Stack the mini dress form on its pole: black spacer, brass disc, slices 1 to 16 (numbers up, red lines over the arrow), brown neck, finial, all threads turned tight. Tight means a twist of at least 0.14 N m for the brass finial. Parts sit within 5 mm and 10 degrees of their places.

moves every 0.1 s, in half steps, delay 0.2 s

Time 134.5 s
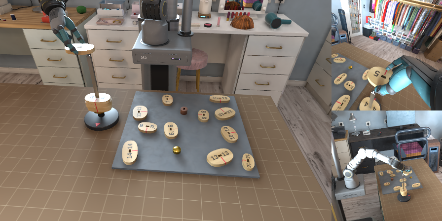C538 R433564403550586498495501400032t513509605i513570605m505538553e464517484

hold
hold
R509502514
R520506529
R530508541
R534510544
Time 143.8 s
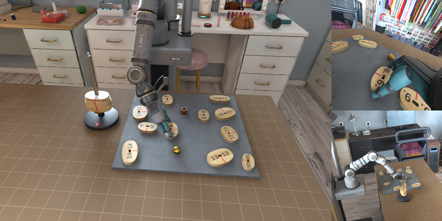C538 R503633392550586504509500400049t513498605i513582606m505536560e485535467

R478436510498516500500t501516501m500500497
R457414520496532501500
R435398529492552500500i500486501m500500497
R423392537489566502500
R416390541485574503500m500500498
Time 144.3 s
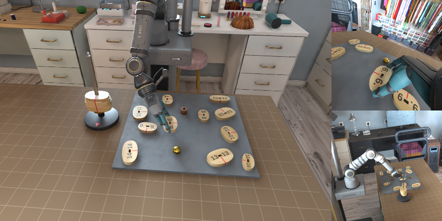C538 R500624394550587499500499400046t513499605i513580606m505536556e485529470

R413390545483578505500
R408390546482580506500
R408390546484580507500m500501499
R411392544488578508500
R413394543493574505500
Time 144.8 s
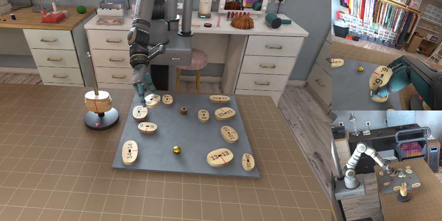C538 R484603400540586467454488412047t513499605i513581606m505537554e488510488

R414394541500570500500
R414392537503568495500
R415386535506564491500
R416378531507560487500e598524537
R416374531505558485500e579526521
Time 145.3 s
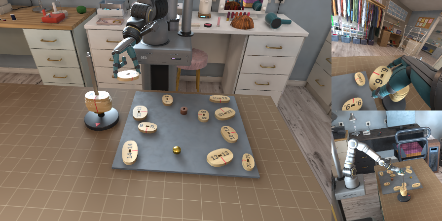C538 R464582408517586452417486446048t513499605i513581606m505537553e503504507

R411378532506558483500
R400408538503564484500
R391444542503566486500
R398482540502562492500
R413506533501550496500
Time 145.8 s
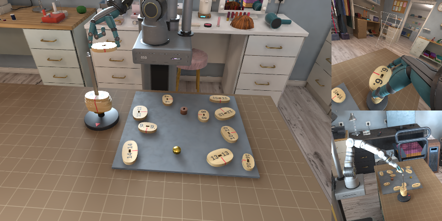C538 R447563415507586450402498482048t513499605i513581606m505537553e515509507

R442514522500534498500
hold
hold
hold
hold
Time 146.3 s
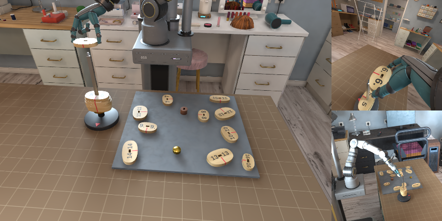C538 R435564420498586450400500505048t513499605i513581606m505537553e517513500

R506504483
R513506468502502500500
R518508455
R520508453
R514508464500502500500
R508510479
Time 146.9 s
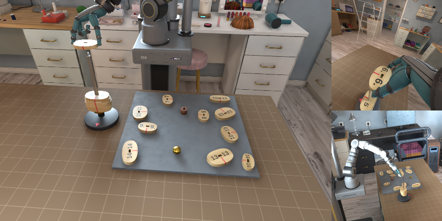C538 R437565415497587450400500506048t513499605i513581606m505537553e518516496

R502512492
R500512498
R498512500
R498514500
hold
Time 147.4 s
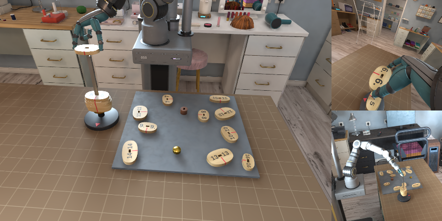C538 R438567412496587450400500507048t513499605i513581606m505537553e518518494

hold
hold
hold
R498504500
R498510500
R498516500
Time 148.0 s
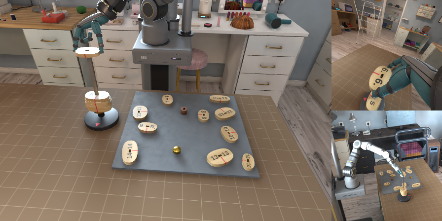C538 R438568412496587450400500507048t513499605i513581606m505537553e518518494

R498518500
R500518500
R500520500
R500524500
R498532500
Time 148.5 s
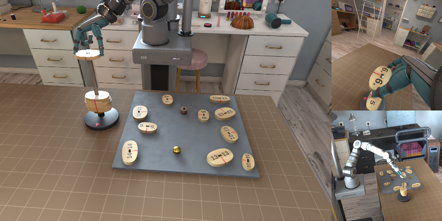C538 R438571412496587450400500507048t513499605i513581606m505537553e518518493

R498550500
R500570500
R498600500
R498626500
R498634500
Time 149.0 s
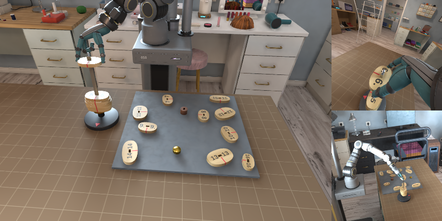C538 R438580412496587450400500507048t513499605i513581606m505537553e518521490

R500624500
R500594500
R500564500
R500542502
R500528500
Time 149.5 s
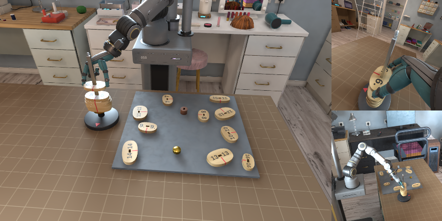C538 R438602412496587450400500507048t512499605i513581606m505537553e517527483

hold
R498508500
hold
hold
hold
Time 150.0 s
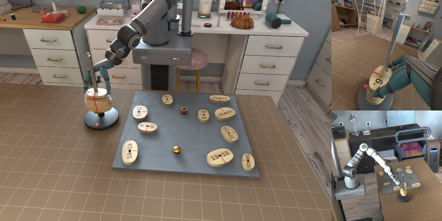C538 R438606412496587450400500507048t513499605i513581606m505537553e516528481

R500498500t500511501i500488502
R500494500t500504501i500496501
R500476500t500499500i500501500
R498454500t500499500
R498420500500496498500t500498500i500501500
R498390500501492496500t500498500i500501500
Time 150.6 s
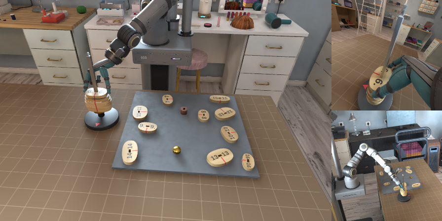C538 R438604412496587450400500507051t512497605i513583606m505537553e517527482

R496366499504482493500t500496499i500503499m500499503
R496356499506470489500t500496499i500503499m500500505
R498350500512454484500i500503499m500500505
R502352502514438481500t500498499i500503499m500500505
R516370510516424481500i500503499m500500504
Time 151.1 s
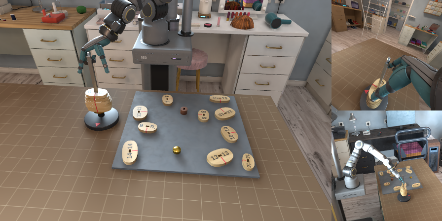C538 R439583412504588452400504497055t512493604i513584605m505537557e513517490

R531392517516412483500t500499500m500500503
R546418522517402487500m500500502
R561436523517396489500
R568454525516394491500
R577470524516394491500
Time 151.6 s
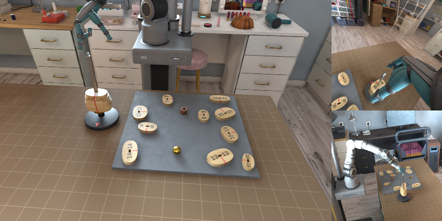C538 R446561415536590476419518444058t512491604i513586605m505537562e488500509

R584484526516394493500
R590494527515394495500
R594498528515392499500
R600502531515392499500
R605502535512394501500
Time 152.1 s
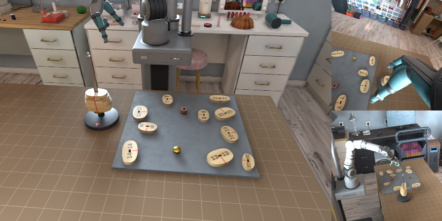C538 R461557422542590514472528408058t512491604i513586605m505537562e485501507

R613504538510394500500
R621504544506398499500
R627506547502400498500
R625516547501408496500
R615528545497416493500
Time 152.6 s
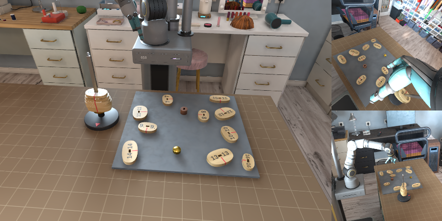C538 R481557430521589541535533412058t512491604i513586605m505537562e487501506

R596550539498424491500e522504494
R575568530496432489500e524508483
R551592521495442485500e528516465
R532612513496452479500
R515628507497460475500
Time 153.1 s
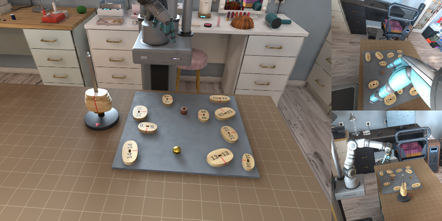C538 R499566437503589545575528440058t512491604i513586605m505537562e490502505

R505638503498468473500
R500642502498470471500
R498644500500470471500
R496646499502464472500
R498646500503458476500
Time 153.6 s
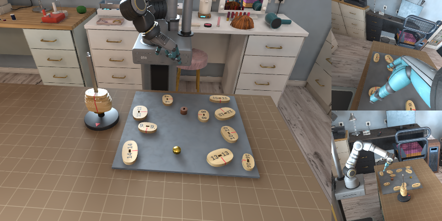C538 R501591438507589546591513460058t512491604i513586605m505537562e494510490

R498646500502448480500e504610396
R502642500503440484500
R502624500502438488500
R504600501501444494500
R502564500501462496500
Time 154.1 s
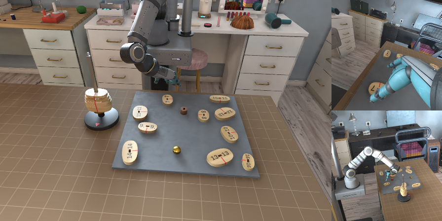C538 R501618438503587550600501492058t512491604i513586605m505537562e494530471

hold
hold
R498504502
hold
hold
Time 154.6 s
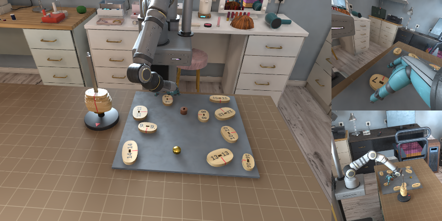C538 R501626438496586550600499509058t512491604i513586605m505537562e495537467

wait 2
R498510500t500508501i500494501
R500522500t500513501i500489501
R500532500t500513500i500490500
R500534500
R498526500i500501499
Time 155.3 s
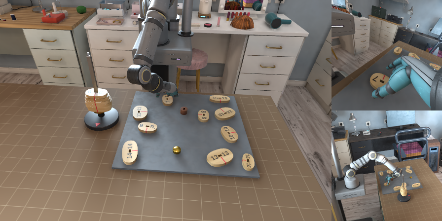C538 R501629438496586550600500509040t513503605i513575606m505537562e494539466

Rt500502500
Rt500506500i500496500
R500502500t500501500i500499500
Rt500503500i500497500
Rt500497500i500499500
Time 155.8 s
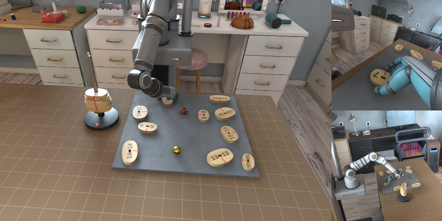C538 R501632438496586550600500509033t513509604i513573606m505537562e494541465

Rt500502500
Rt500504500i500494500
R498502500i500489500
Rt500504500
Rt500499500i500500499
Rt500506499i500495499
R500498500t500513498i501489498m500500497
R500482500t501518497i502484497
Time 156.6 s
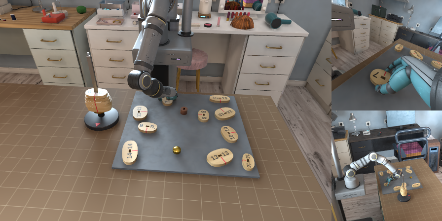C538 R501633438496586550600500509028t513511604i513566605m505537562e494542465

R496460499500502500500i502484497
R479428492500516500500i502483497m500500497e496454520
R463404484500532500500
R444384474500548500500m500500497
R433374467500558500500
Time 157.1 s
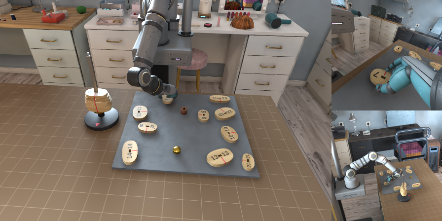C538 R500627438497586550600500506025t513513604i513564605m505537558e493536467

R424370465500564500500t502517497m500500498
R422368465500568500500
R421368467500568500500m500500498e466436546
R422366465500568498500
R422366465500568498500
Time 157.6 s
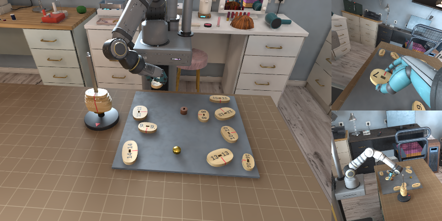C538 R488603431516587547595500468025t513513604i513564605m505537555e486522475

R422368465500568498500t501517497m500501499
R420370465500568500500
R416374464500570500500
R406386460500572500500
R393404453500576500500
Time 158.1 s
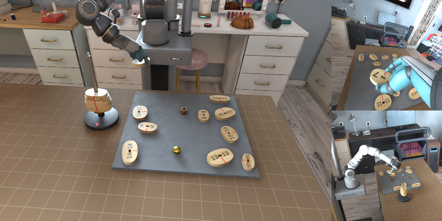C538 R475581425533587537574500433025t513513604i513564605m505538553e481515482

R381432446500576500500e473504500
R372458440500576498500e471518484
R364482436500574500500
R366498437498570500500
R381506444498560500500
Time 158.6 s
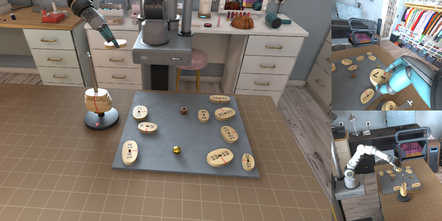C538 R453563414548586515530500405025t513513604i513564605m505538553e475513485

R404508453498548500500
R437506468
R467506483500516502500
hold
hold
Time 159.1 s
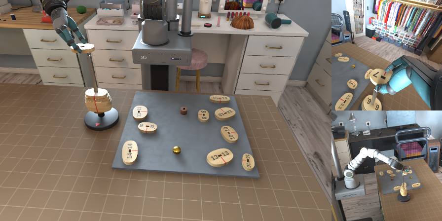C538 R435563405551586499498500400025t513513604i513564605m505538553e469518481

hold
hold
R508502512
R517504524
R524506534
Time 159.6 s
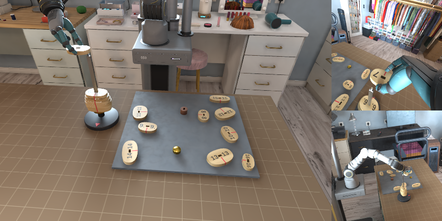C538 R433564404550587497495500400025t513513604i513564605m505538553e469518481

R523508536
R517510526
R509512516
R505512507
R500514502
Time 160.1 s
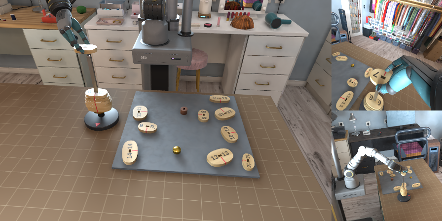C538 R437565409550587497495500400025t513513604i513564605m505538553e473514484

R500514500
R498512500
R500510500
hold
R500502500
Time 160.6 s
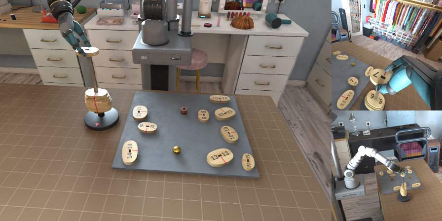C538 R437568410550587497495500400025t513513604i513564605m505538553e473514484

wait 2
R500504500
R500510500
R500516500
R500518500
R500518500
